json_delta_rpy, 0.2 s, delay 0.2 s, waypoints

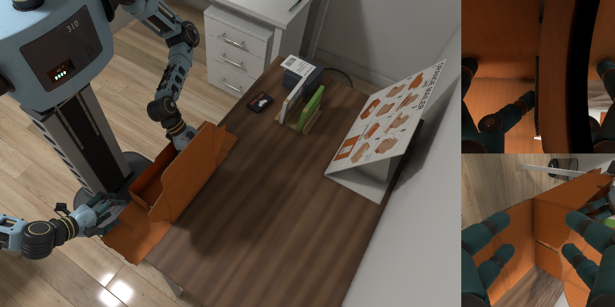R 333 -193 864, 9 79 -60, -2 61 79, 50, tips 19 -33 131, 19 33 131, -19 33 131, -19 -33 131. L 433 104 825, 63 1 -78, -3 100 -1, 110, tips 17 63 131, 19 -64 130, -19 -6 130, -19 8 130. Base. Camera 819 -337 1776, -29 46 -84, 83 56 1

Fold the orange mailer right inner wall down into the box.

{"right": {"position": {"x": -34.4, "y": -47.9, "z": -18.0}, "rotation": {"roll": -0.2, "pitch": -2.9, "yaw": -3.7}, "thumb": {"thumb_x": 0.0, "thumb_y": -0.2, "thumb_z": 0.0}, "index": {"index_x": 0.0, "index_y": -0.5, "index_z": 0.2}, "middle": {"middle_x": 0.0, "middle_y": -0.2, "middle_z": 0.1}, "ring": {"ring_x": 0.0, "ring_y": -0.4, "ring_z": 0.4}}, "left": {"position": {"x": -1.9, "y": 0.4, "z": -9.7}, "rotation": {"roll": 0.4, "pitch": 0.2, "yaw": 0.0}, "grip": 0.96, "thumb": {"thumb_x": 2.3, "thumb_y": -0.9, "thumb_z": 0.5}, "index": {"index_x": 0.0, "index_y": 2.0, "index_z": 1.6}, "middle": {"middle_x": 0.0, "middle_y": 14.0, "middle_z": -7.7}, "ring": {"ring_x": 0.0, "ring_y": -11.6, "ring_z": -5.5}}, "base": {"forward": 0.1, "left": 0.0, "turn_left": 0.0}}
